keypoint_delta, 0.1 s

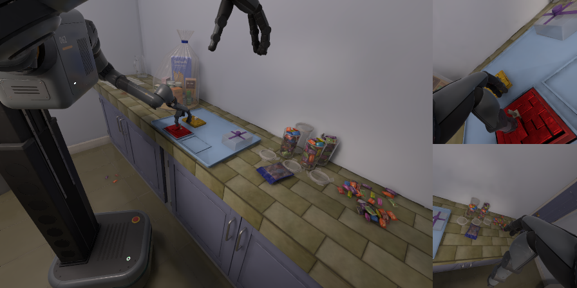R 52 53 524, 1 100 0, 98 -1 18, 96, tips 17 -11 123, 29 104 124, 6 105 125, -18 105 121. L -158 535 1046, -1 100 0, -74 0 -67, 60, tips 17 -8 123, 27 -85 125, 6 -85 124, -13 -40 67. Base. Camera 1345, 4 54 84, 100 -8 0

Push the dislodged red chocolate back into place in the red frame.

R500500500t500500501i500500500m500499500r500500500 L501505501496500498503500504t500499500i500500500m500500500r500500500
